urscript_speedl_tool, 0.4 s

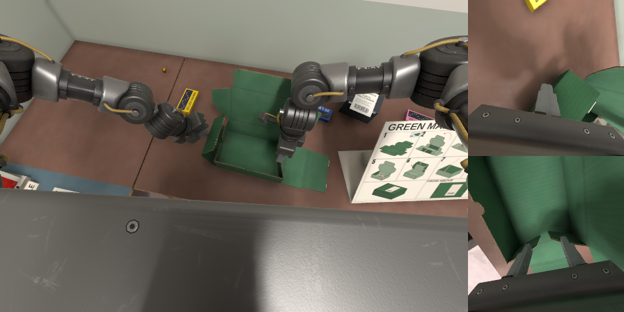R 157 658 314, 0 100 2, 28 -2 96, 57. L -103 669 387, 38 86 34, 83 -48 29, 0. Base. Camera 743, 0 91 41, 100 0 0

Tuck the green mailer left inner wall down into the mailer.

speedl(in_tool([0.000, 0.000, 0.000, 0.00, 0.00, 0.00]), a=5) # right
rq_move(123) # right
speedl(in_tool([-0.003, 0.048, -0.034, 0.53, 0.23, 1.35]), a=5) # left
rq_move(255) # left
set_base([0.000, 0.000, 0.000])
